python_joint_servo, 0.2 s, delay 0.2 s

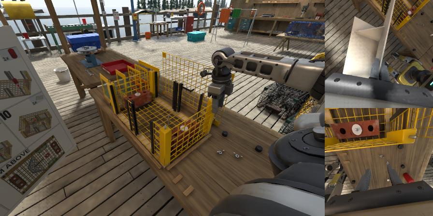R joints 55 91 -58 90 -93 94 -8, 330 -555 1003, -12 -6 -99, 13 -99 5, 46. L joints 116 43 -65 105 -62 104 18, 361 128 1300, 19 -29 -94, -83 -56 0, 3. Torso joints 468. Base. Head -40 36. Camera 107 -56 1357, 62 -52 -59, -64 -77 0
right.servo_j([0.964, 1.584, -1.010, 1.577, -1.627, 1.641, -0.138])
right.gripper.move(0.046)
left.servo_j([2.026, 0.754, -1.140, 1.830, -1.086, 1.817, 0.309])
left.gripper.move(0.003)
torso.move(0.468)
base.move(0.000, 0.000, 0.000)
head.move(-0.698, 0.628)

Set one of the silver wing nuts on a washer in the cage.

right.servo_j([0.790, 1.735, -1.206, 1.525, -1.545, 1.372, -0.425])
right.gripper.move(0.038)
left.servo_j([2.028, 0.753, -1.140, 1.829, -1.087, 1.819, 0.309])
left.gripper.move(0.000)
